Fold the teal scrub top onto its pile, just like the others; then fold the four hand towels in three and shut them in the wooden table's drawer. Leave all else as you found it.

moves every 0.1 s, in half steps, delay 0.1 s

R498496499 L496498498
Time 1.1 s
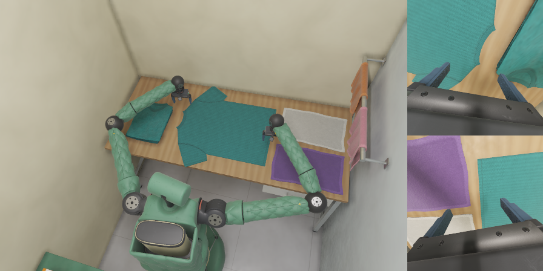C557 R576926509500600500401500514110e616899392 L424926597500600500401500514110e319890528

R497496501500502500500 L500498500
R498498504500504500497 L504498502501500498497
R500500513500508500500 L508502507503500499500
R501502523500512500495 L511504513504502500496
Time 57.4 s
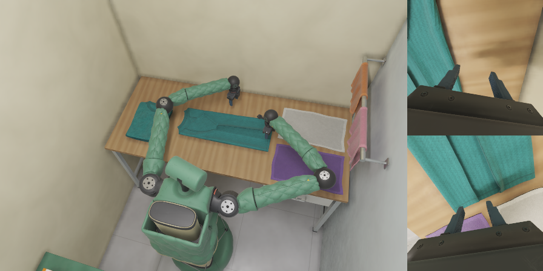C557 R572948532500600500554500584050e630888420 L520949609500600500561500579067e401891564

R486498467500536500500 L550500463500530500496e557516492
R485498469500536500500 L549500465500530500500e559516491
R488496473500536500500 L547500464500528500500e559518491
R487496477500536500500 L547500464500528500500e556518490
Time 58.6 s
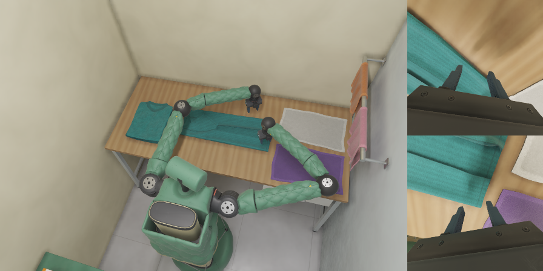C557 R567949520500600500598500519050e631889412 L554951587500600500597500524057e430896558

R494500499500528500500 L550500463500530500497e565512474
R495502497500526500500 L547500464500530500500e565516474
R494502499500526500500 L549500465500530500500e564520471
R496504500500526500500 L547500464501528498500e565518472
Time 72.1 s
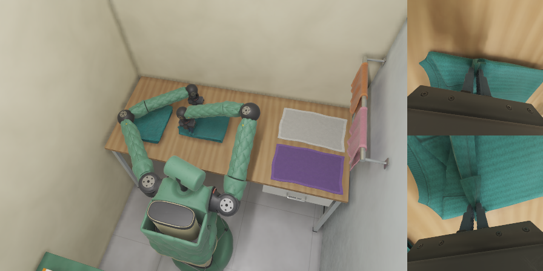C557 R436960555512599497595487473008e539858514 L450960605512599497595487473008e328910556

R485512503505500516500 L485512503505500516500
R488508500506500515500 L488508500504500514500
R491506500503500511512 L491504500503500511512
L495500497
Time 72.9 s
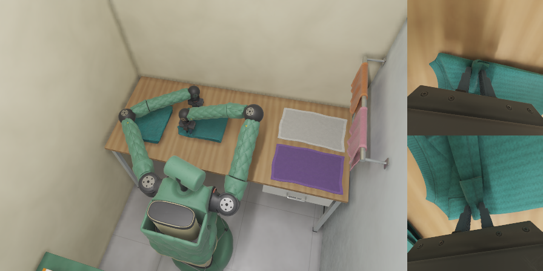C557 R433963556500600500596500473030e543862515 L446963606500600500596500473030e330909557

hold
hold
R499496497500500500520 L501496498500500500520
hold
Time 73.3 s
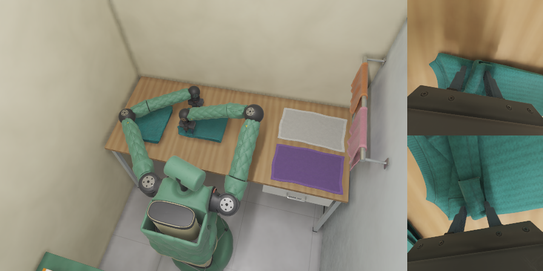C557 R433963556500600500596500473060e543862515 L447963606500600500596500473060e330909557

hold
hold
R502498496500500500520 L502496496500500500520
hold
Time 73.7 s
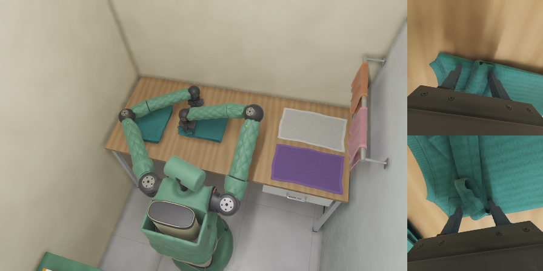C557 R432963556500600500596500473080e543862515 L447963606500600500596500473080e330909557

hold
R501496498
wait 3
R501498498 L498498499
R498498499
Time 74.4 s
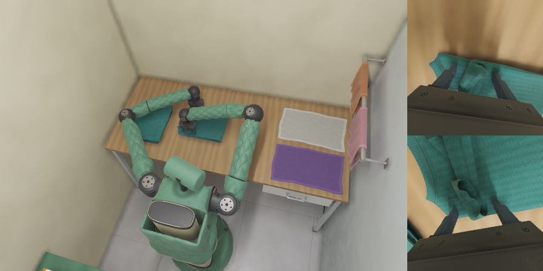C557 R433963556500600500596500473080e543862515 L446963606500600500596500473080e330909557

R493500501 L493500501
R488502500 L490500501
R485502503 L485502503
R482502504 L482502504
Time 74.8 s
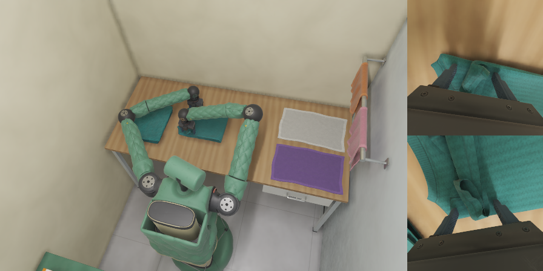C557 R430964557500600500596500473080e541863516 L444964607500600500596500473080e328910556

R477502504 L477502504e489506496
R474502506 L475500504e487506495
R471500507 L471498507e485508494
R468500508 L468500508e483510493
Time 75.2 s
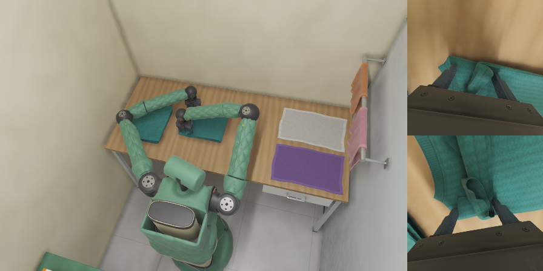C557 R424965558500600500596500473080e535864519 L438965608500600500596500473080e324910554

R466498509 L466498509e481508492
R463498509 L464498508e480510491
R461498508 L461498508e484506491
R461498508e460520515 L461498508
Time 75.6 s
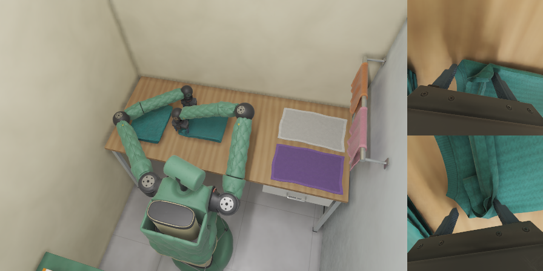C557 R416965561500600500596500473080e527865521 L430965610500600500596500473080e318910551

R463498509 L461496508
R465494510 L464496508
R469500506 L469500506
R474498506 L474498506
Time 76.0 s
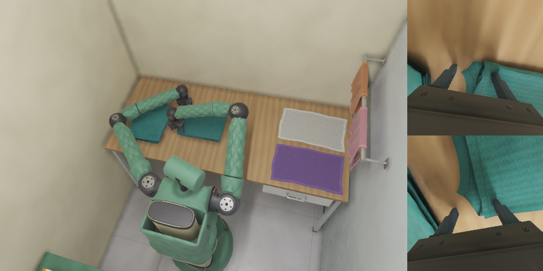C557 R409965563500600500596500473080e520866523 L423965612500600500596500473080e313910548

R480498503 L482496504
R487496502 L487496502
R496492500 L494492499
R501486498 L499486497
